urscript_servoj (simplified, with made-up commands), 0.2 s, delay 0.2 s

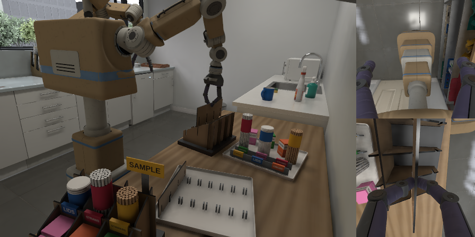R joints -25 127 -2 114 -45 21 47, 301 -478 1043, 1 7 -100, 13 99 7, 0, tips 0 -7 145, 0 6 146. L joints 129 -12 -106 78 -74 42 -89, 348 -5 1175, 0 0 -100, 0 -100 0, 126, tips 0 75 146, 0 -74 147. Torso joints 604. Base. Camera -652 -870 1309, 81 49 -32, 52 -85 3
right: servoj([-0.4291, 2.2108, -0.0420, 1.9818, -0.7911, 0.3684, 0.8157])
right: rq_move(255)
right: set_thumb([0.000, -0.007, 0.145])
right: set_index([0.000, 0.006, 0.146])
left: servoj([2.2532, -0.2180, -1.8428, 1.3614, -1.2900, 0.7316, -1.5485])
left: rq_move(0)
left: set_thumb([0.000, 0.075, 0.146])
left: set_index([0.000, -0.074, 0.147])
set_torso([0.604])
set_base([0.000, 0.000, 0.0000])

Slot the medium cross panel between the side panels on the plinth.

right: servoj([-0.5400, 2.1818, -0.0148, 1.9641, -0.7440, 0.2987, 0.8130])
right: set_thumb([0.000, 0.021, 0.126])
right: set_index([0.000, -0.033, 0.115])
set_base([0.000, 0.000, -0.0002])
